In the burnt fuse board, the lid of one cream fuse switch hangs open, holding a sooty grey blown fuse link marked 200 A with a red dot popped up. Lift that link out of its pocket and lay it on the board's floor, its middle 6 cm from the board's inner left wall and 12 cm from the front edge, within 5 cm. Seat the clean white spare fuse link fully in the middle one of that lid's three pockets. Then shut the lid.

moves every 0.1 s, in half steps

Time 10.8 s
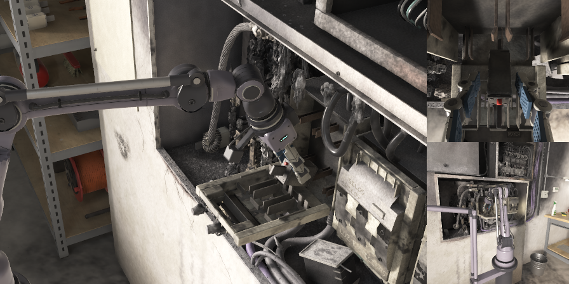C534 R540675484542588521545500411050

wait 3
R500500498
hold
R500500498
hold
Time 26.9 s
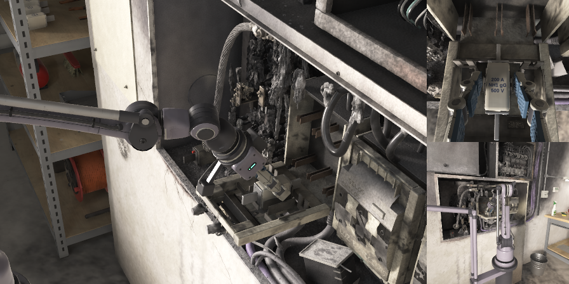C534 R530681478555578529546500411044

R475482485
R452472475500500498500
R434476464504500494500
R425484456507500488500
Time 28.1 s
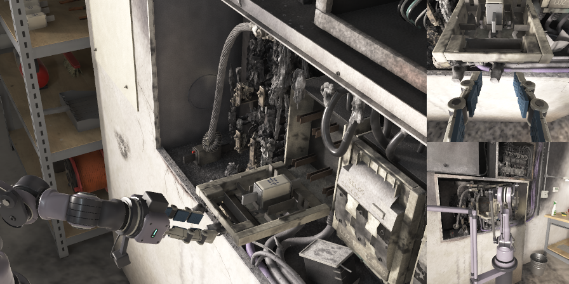C534 R496693459577550539545500411044

R531546516506500492500
R545518523
R533486518
R515456509
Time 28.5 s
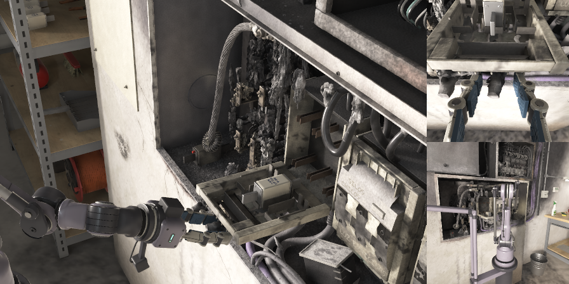C534 R503694462578547540546500411044

R510430505498502502500
R516414507498502502500
R523408513500500504500
R529408516500500504500
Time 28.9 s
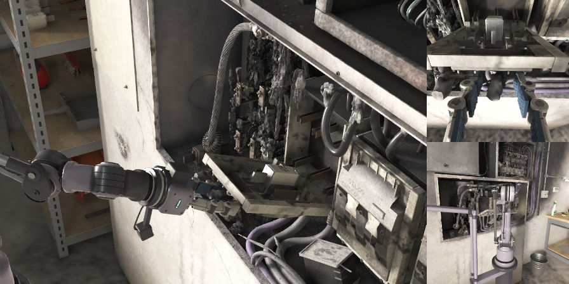C534 R506676464577550540546500411044

R537412520500502502500
R545416523498502502500
R554422529498500504500
R560432531
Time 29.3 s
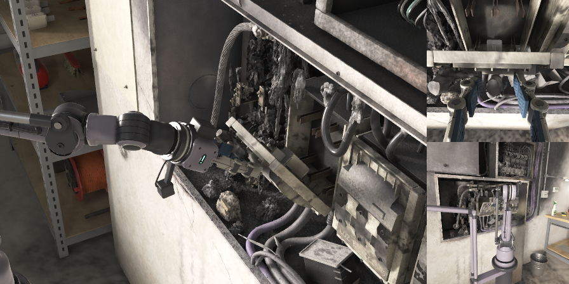C534 R517659469575553538546500411044

R566440534500500502500
R568450536498500504500
R543472524
R517490509
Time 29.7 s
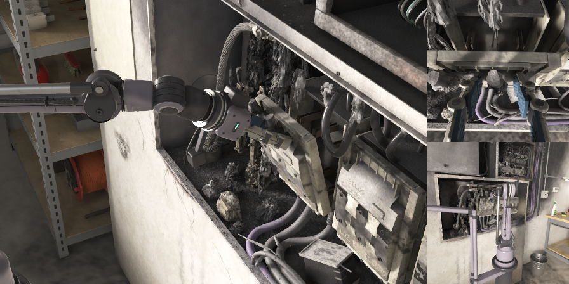C534 R528650475574555538546500411044

hold
hold
R498500500502502500460
R498500500500500500460
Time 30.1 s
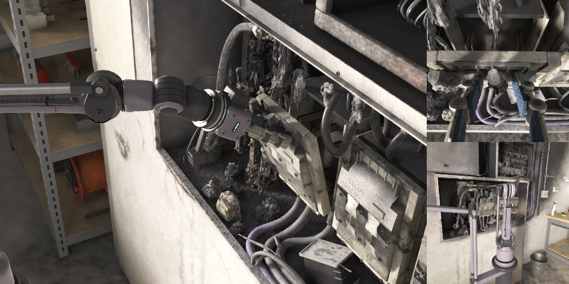C534 R528650475575555538545500411033

R500500498500500500460
R500500498
hold
hold
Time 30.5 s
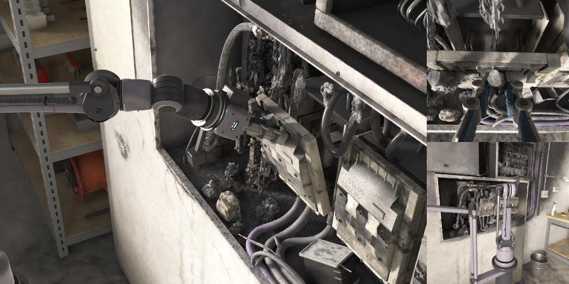C534 R528650475575555536545498411017

R508496504
R516492507504500506500
R523490511504498508500
R521490509
